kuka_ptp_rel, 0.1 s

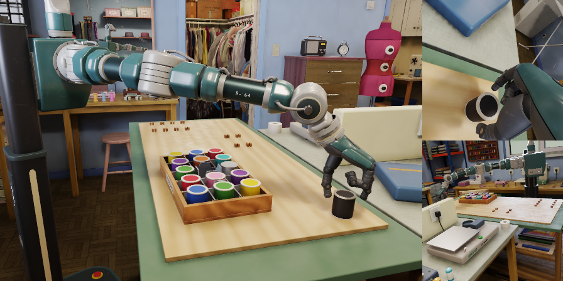R joints 88 85 -103 30 111 -46 -14, 354 -845 65, -1 0 -100, 70 -71 -1, 40, tips 15 9 124, 15 84 125, 7 43 74, -10 41 66, -21 39 60. Torso joints 688. Base. Camera -282 -1132 369, 63 72 -29, 76 -65 1

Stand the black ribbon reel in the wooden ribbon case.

PTP_REL {A1 -0.10, A2 0.01, A3 -0.02, A4 0.02, A5 0.12, A6 0.06, A7 -0.03}
GRIP(40.5)
